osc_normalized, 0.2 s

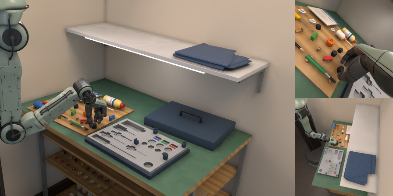R 378 211 843, 0 0 -100, 50 87 0, 35, tips 20 29 149, 30 83 150, 8 83 150, -13 48 80. Base. Camera 467 -1253 1625, 11 91 -40, 99 -9 6

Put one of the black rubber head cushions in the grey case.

[0.000, 0.000, -0.007, 0.000, 0.000, 0.000, 0.39, 0.000, 0.000, 0.000, 0.000, 0.000, 0.000, 0.000, 0.000, 0.000, 0.000, 0.000, 0.000, 0.000, 0.000, 0.000]
